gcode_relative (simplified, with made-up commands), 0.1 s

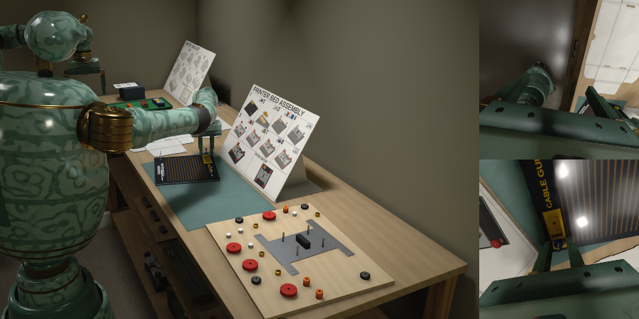R 647 -119 25, 0 1 -100, -68 74 0, 29. L 463 286 239, 0 0 -100, 78 -62 0, 110. Base. Camera -659 -1074 720, 78 48 -41, 53 -85 1

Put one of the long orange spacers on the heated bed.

T1 G91 G1 X-0.6 Y-0.7 Z12.3
